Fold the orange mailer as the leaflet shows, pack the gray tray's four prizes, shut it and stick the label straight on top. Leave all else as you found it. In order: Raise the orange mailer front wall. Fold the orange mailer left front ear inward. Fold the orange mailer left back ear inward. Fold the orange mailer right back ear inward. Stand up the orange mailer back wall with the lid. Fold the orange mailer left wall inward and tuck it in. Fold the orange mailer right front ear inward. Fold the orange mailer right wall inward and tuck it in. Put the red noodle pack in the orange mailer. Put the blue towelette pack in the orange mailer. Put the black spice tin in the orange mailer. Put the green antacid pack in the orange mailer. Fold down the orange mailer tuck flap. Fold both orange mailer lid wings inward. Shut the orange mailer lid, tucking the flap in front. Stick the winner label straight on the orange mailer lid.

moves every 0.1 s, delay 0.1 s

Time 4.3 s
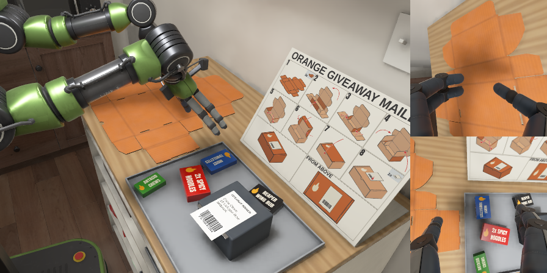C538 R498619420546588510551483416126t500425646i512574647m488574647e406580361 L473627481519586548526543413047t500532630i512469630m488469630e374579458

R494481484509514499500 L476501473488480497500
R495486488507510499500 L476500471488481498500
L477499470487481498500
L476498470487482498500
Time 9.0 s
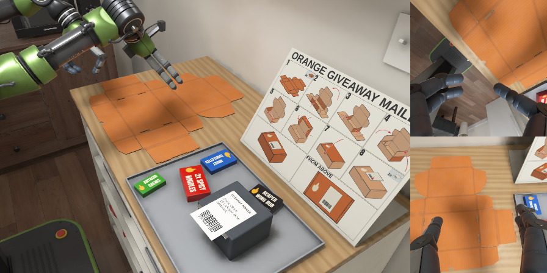C538 R470613464546587520551492415126t500425646i512574647m488574647e385582389 L411619474504598482597491476047t500533630i512468630m488468630e308582476

hold
hold
hold
R498501500 L498502500
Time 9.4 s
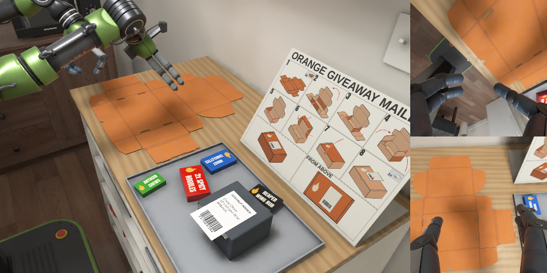C538 R471613463546587520551493414126t500425646i512574647m488574647e385582389 L412619473504598483597492476047t500533630i512468630m488468630e309582476

R499508500e501509500 L499508500e501509500
R499517499e501518500 L499517499e501518500
R500526499e500525500 L500526499e500525500
R500530500e500526500 L500530499e500526500
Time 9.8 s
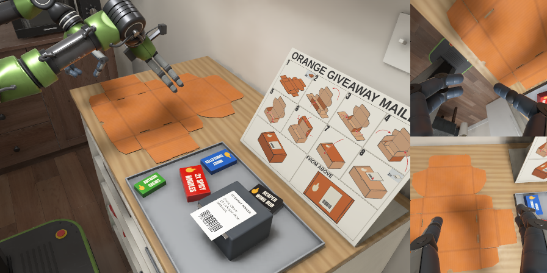C538 R471616463546587520551492414126t500425646i512574647m488574647e385584389 L412622473504598483597492476047t500533630i512468630m488468630e308584476

R499529500e500526500 L499529500e500526500
R498527500e500526500 L498527500e500526500
R498521499e501526501 L498521500e501526500
R499512499e501520501 L499513499e502520500
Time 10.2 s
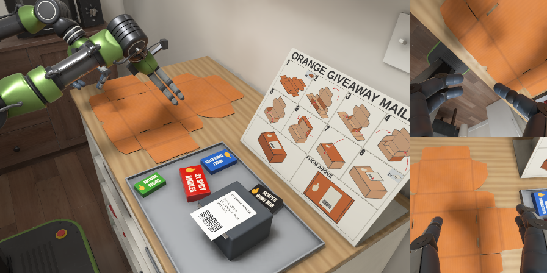C538 R471626463546587520551492415126t500425646i512574647m488574647e385593389 L412632473504598483597492476047t500533630i512468630m488468630e308593476

hold
hold
L499500500
hold
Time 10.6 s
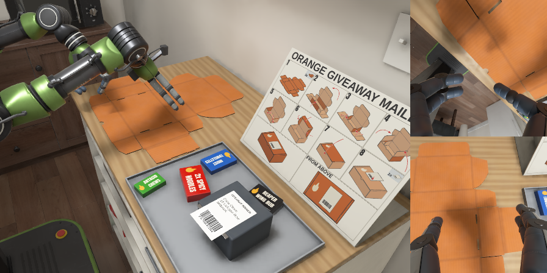C538 R471629463546587520551492414126t500425646i512574647m488574647e385598389 L412635473504598483597492476047t500533630i512468630m488468630e309599476

hold
R499508500 L499508500
R499518499 L499516499
R499531499 L499528499
R499539499 L499534498
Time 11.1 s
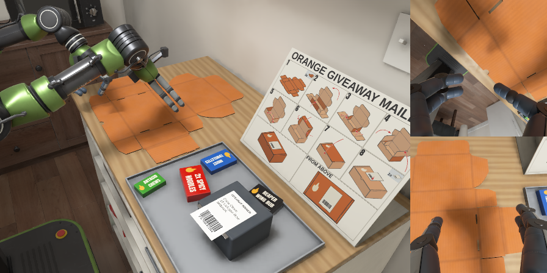C538 R471632463546587520551492415126t500425646i512574647m488574647e385598389 L412638473504598483597492476047t500533630i512468630m488468630e308598476

R499541499 L499534499
R498538499 L499528499500500499500
R499530499 L499517499
R499523499
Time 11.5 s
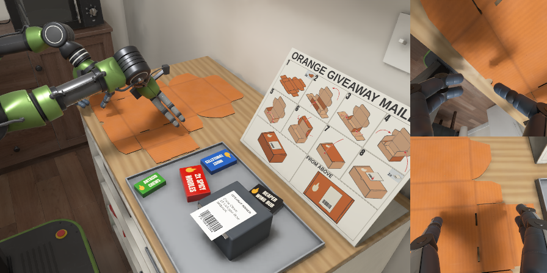C538 R471645463546587520551492415126t500425646i512574647m488574647e383599388 L412649473504598483597492475047t500533630i512468630m488468630e307598476

R499515499
R499509499 L499500500
R499505500
hold
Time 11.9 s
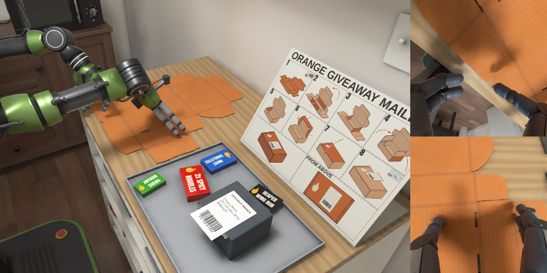C538 R471652463546587520551492415126t500425646i512574647m488574647e383599388 L412651473505598482597491475047t500533630i512468630m488468630e307598476

R499500500
hold
R499499499500501500500
hold
hold
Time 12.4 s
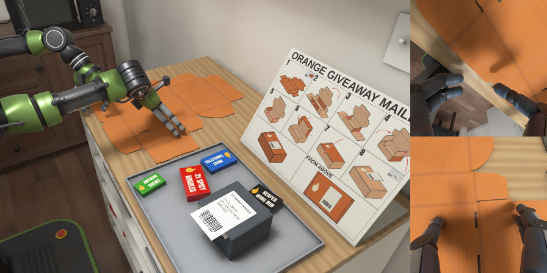C538 R471653463546587520551493414126t500425646i512574647m488574647e383599388 L412651473505598482597491475047t500533630i512468630m488468630e307598476

R499500500
R499503500
R499505500
R499508500
R499510500
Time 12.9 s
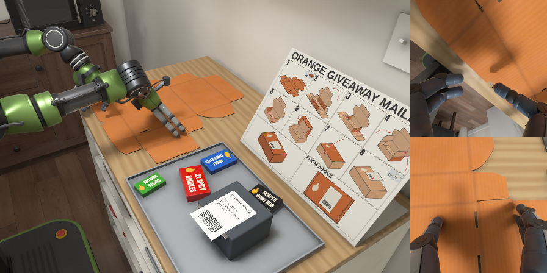C538 R471653463546586520551493414126t500425645i512574647m488574647e383599388 L412651473505598482597491475047t500533630i512468630m488468630e307598476

R499513500
R499515500498500499500
R499516500
R498517500
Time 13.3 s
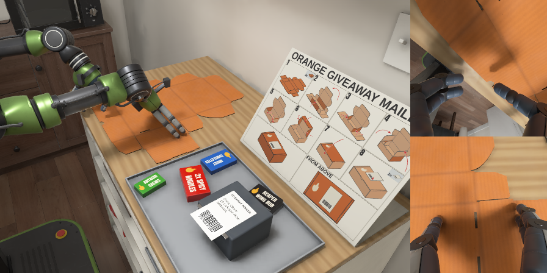C538 R471653463546586523551496414126t500424645i512574647m488574646e383598388 L412651473505598483597491475047t500533630i512468630m488468630e307598476

R499518499
hold
Rm500498501
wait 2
R499519500 L502504501
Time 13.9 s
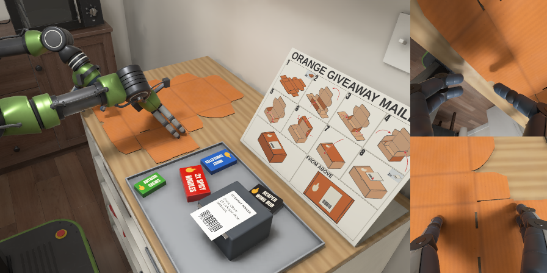C538 R471653463546586524551496414126t500425645i512574647m488575646e383598388 L411651473505598483597491475047t500533630i512468630m488468630e307598476

R499520500m500497502 L502507500
L502512500
L502515500
Rm500496501 L503515501
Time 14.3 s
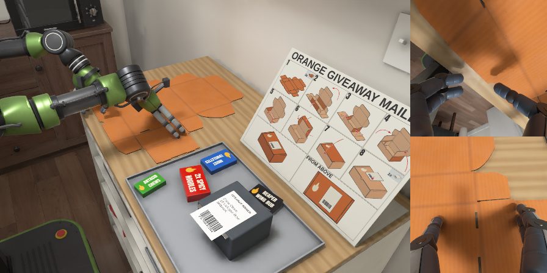C538 R471653463546585524551496414126t500425645i512574647m488575647e383598388 L411653472505598483596491475047t500533630i512468630m488468630e307598476

L503513501
L504508502
R499520499m500495502 L505505503
Rt500501501 L507502505
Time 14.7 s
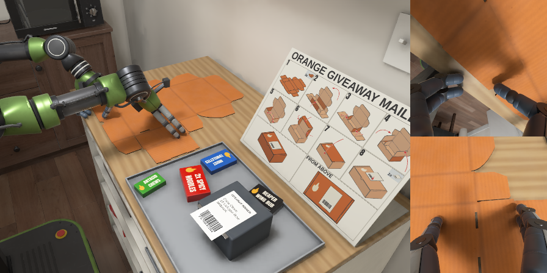C538 R471653463546585524551496414126t500425645i512574647m488575646e383599388 L412657472505598483596491475047t500533630i512469630m488468630e307598476

L508502505i500499501
Rm500495502 L508502505
L507502504
Rm500494502
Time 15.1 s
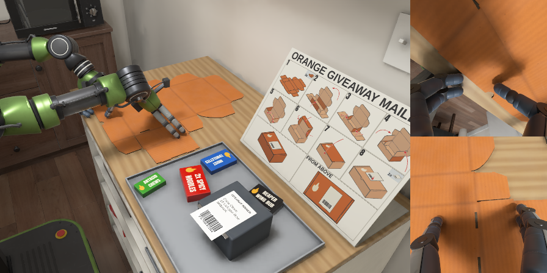C538 R471653463546585524551496414126t500424646i512574647m488575646e383599388 L414657474505598483597491476047t500533630i512468630m488468630e309599476

hold
L503502502500501500500
hold
Rm500494503 Li500500502
R498521500
Rt500502501
hold
Rt500502500m500493503
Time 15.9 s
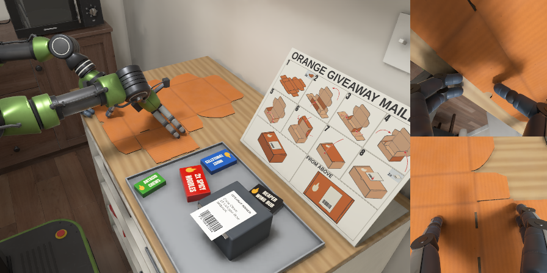C538 R471653463547585524551496414126t500425646i512574647m488575646e383598388 L414657474505598483596491475048t500533630i512467631m488468630e310599476

L503503503i500501501
Rt500502500 L503503503499500499500
Rm500492503 L504502503499500498500
R499521499 L503501503499500496500
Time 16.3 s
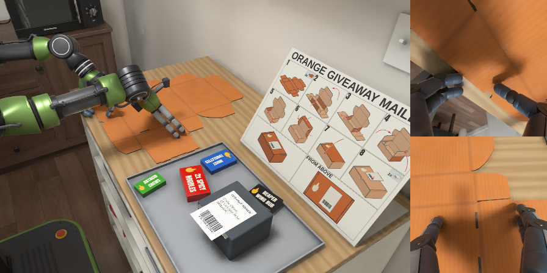C538 R471653463547585523551496414126t500425645i512574647m488575646e383599388 L414657474505598483597490476048t500533630i512467631m488468630e310599476

L503499504499501494500
Rt500502502m500491503 L503499504498501493500i500502500
Rt500503502 L503498504498501493500
L504499503498500494500i500503500
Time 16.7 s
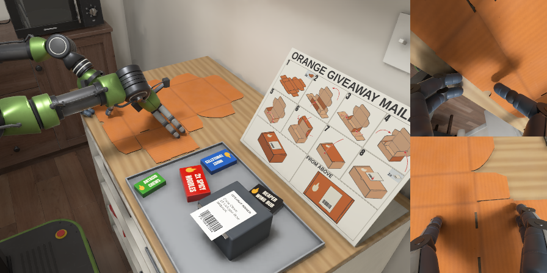C538 R471653463547585523551496414126t500424645i512574647m488575647e383599388 L415656474511598481596484476048t500533630i512466631m488468630e308598476

L504499503499501495500
Li500504499
Rm500491503 L503500503500501498500
L504499503499500497500i500505498
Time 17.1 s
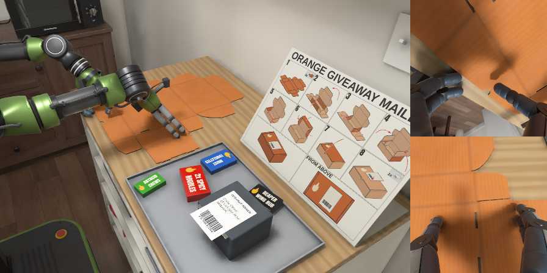C538 R471653463547585523551496414126t500424645i512574647m488575646e383599388 L415656474516597480595479476049t500533630i512465632m488468630e305598475

Rt500504502 L504498503499500496500i500506498
L504497503499500495500
Rm500490503 L503497503499501495500i500507497
Li500508497
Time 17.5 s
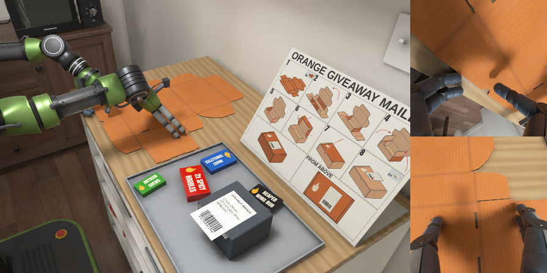C538 R471653463547585523551496414126t500424645i512574647m488575646e383599388 L415655474520596479594475476049t500533630i512465632m488468630e304598475

hold
L505499502i500508497
hold
Rt500505502m500489504 L505498502i500509497
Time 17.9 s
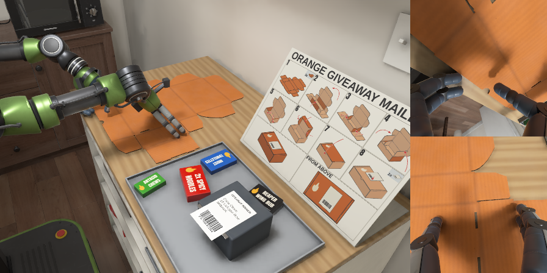C538 R471653463547585523551496414126t500424645i512574647m488575646e383599388 L415654474522595478593473476049t500533630i512466631m488468630e302598474

L505498503
L505497503
L506496503i500510496
Rm500488505 L506496503
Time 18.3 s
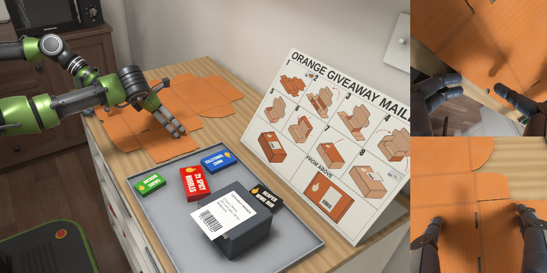C538 R471653463547585524551496414126t500424645i512574647m488575646e383599388 L415654474522595478593473476049t500533630i512466631m488468630e303598474

L506495503i500511496
L506495503
L507494503
Rm500487505 L507494503i500511496
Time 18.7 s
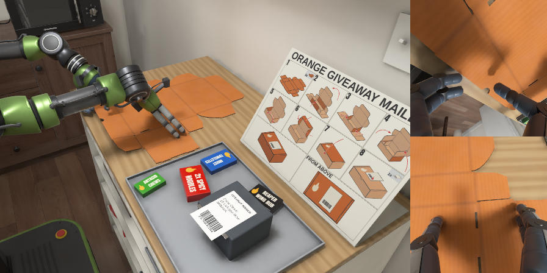C538 R471653463547585523550496414126t500425645i512574647m488575646e383599388 L415652474522595478593473476048t500533630i512466631m488468630e303598474

Rt500505502m500487504 L507494503i500512496
L506495503
L504498502i500500501
Rm500487504 Li500493503
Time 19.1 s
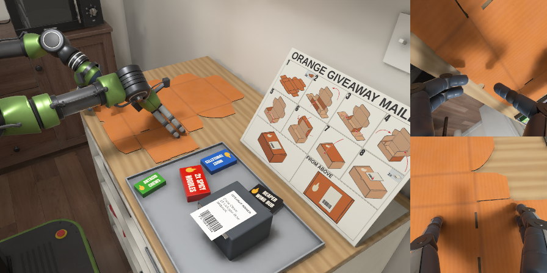C538 R471653463547585523550496414126t500424645i512574647m488575646e383599388 L416650475522595478593473476043t500533630i512477627m488468630e303598474

Rt500506502 L502500501i500492503
Rm500486504
Li500497501
hold
Rm500486505 Li500499500
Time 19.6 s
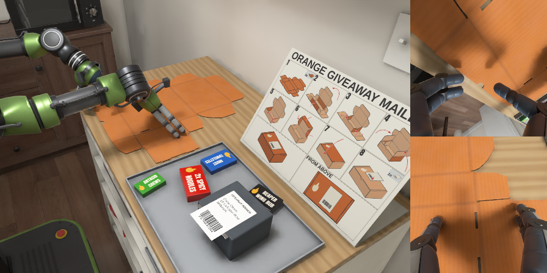C538 R471654463547585523550496414126t500424645i512574647m488575646e383599388 L416650475522595478593473476047t500533630i512468631m488468630e304598474

Rt500507503
Rm500485505 L503501501
L504502502
L505503502
hold
Rt500507503m500484505
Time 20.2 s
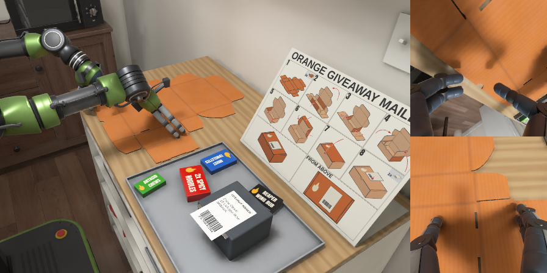C538 R471653463547585523550496414126t500424645i512574647m488575646e383599388 L417650475522595478593473476047t500533630i512468631m488468630e304598474

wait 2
L499502500500500502500
L497502498501500506500
Rt500508504m500483506 L494503496502500510500
L493504495503500512500
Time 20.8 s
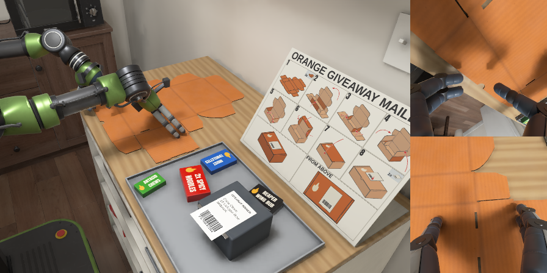C538 R471653463547585523550496414126t500424645i512574647m488575646e383599388 L416651475519596479594476475048t500533630i512468631m488468630e305598475

L493504496503500511500
Rt500508503 L495503497502500509500
L498502498501500506500
Rm500483505 L499502499501500504500
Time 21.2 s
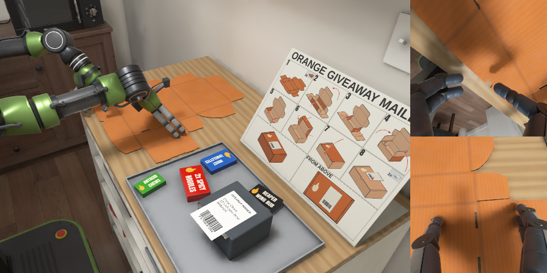C538 R471653463547585523550496414126t500424646i512574647m488575647e383599388 L413652473507598482596489475048t500533630i512468631m488468630e307598476

Rt500508503
hold
Rm500482505
hold
Rt500509503
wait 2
Rt500509503 L502504502
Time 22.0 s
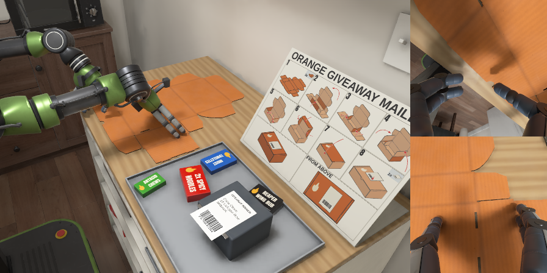C538 R471653463547585523550496414126t500424645i512574647m488575646e383599388 L412652472505598483596491475048t500533630i512468631m488468630e308598476

Rm500481505 L502508502
L502512503
L503514503
Rt500510504 L503514503
